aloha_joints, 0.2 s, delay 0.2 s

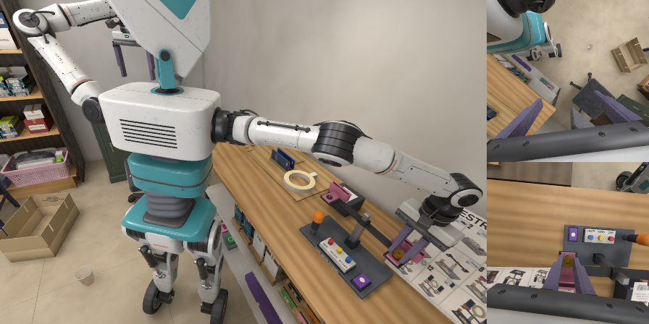R joints 64 131 -106 56 -52 74 150, -98 -769 166, 3 3 -100, 82 58 4, 25. L joints -11 135 45 100 -40 104 -141, 339 282 472, 0 0 -100, 0 100 0, 128. Torso joints 399. Base. Camera -566 -356 720, 82 13 -56, 19 -98 6
[-0.190, 2.348, 0.785, 1.742, -0.704, 1.812, -2.462, 1.00, 1.113, 2.290, -1.843, 0.971, -0.910, 1.294, 2.626, 0.20, 0.399, 0.000, 0.000, 0.000]

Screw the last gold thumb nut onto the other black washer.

[-0.190, 2.349, 0.785, 1.742, -0.704, 1.811, -2.462, 1.00, 1.098, 2.285, -1.858, 0.968, -0.879, 1.280, 2.758, 0.18, 0.399, 0.000, 0.000, 0.000]
